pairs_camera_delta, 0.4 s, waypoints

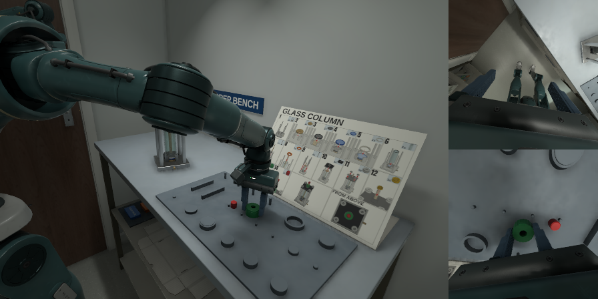R 82 165 650, -3 93 36, -88 -20 43, 39. L -616 -260 835, -3 93 36, 97 12 -22, 110. Base. Camera 412, 3 -93 -36

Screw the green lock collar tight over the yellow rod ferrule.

R: position x=-1 y=-18 z=-5 grip=-39
